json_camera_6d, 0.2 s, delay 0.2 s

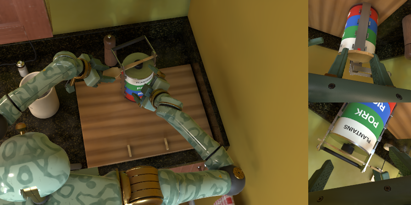R -39 -75 1472, -42 -46 78, -50 84 22, 110. L -165 -103 1477, 58 7 81, -46 -80 39, 43. Base. Camera 1489, 5 -47 -88
{"right": {"position": [-0.039, -0.075, 1.472], "rotation": [0.755, 0.297, 0.584, -0.501, 0.836, 0.223], "gripper": 0.110}, "left": {"position": [-0.165, -0.103, 1.477], "rotation": [-0.676, 0.601, 0.427, -0.459, -0.796, 0.394], "gripper": 0.043}, "base": [0.000, 0.000, 0.000]}

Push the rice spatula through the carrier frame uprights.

{"right": {"position": [-0.038, -0.075, 1.473], "rotation": [0.754, 0.297, 0.585, -0.502, 0.836, 0.222], "gripper": 0.110}, "left": {"position": [-0.152, -0.106, 1.480], "rotation": [-0.675, 0.599, 0.431, -0.455, -0.798, 0.396], "gripper": 0.033}, "base": [0.000, 0.000, 0.000]}
